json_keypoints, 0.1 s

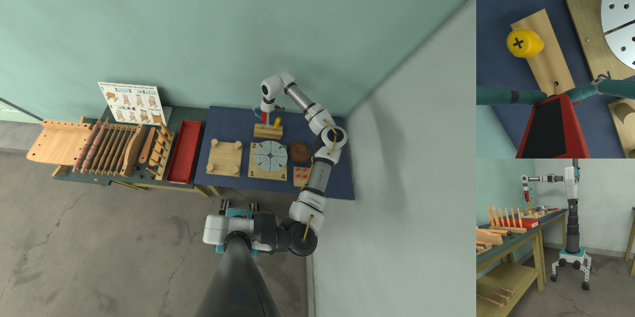R 661 -106 990, 0 -6 -100, -61 79 -5, 27, tips 0 -17 165, 15 7 166, -22 12 166. Base. Camera 66 0 1853, 36 4 -93, 11 -99 0
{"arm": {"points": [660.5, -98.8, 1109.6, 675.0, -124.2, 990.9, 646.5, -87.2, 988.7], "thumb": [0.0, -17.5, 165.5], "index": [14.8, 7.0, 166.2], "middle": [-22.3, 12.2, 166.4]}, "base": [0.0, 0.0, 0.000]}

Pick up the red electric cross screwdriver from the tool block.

{"arm": {"points": [620.2, -104.2, 1151.3, 629.9, -123.8, 1032.3, 610.6, -98.7, 1030.8], "thumb": [0.0, -8.6, 160.6], "index": [1.8, 5.0, 159.2], "middle": [-6.3, 4.2, 159.4]}, "base": [0.0, -0.1, 0.000]}
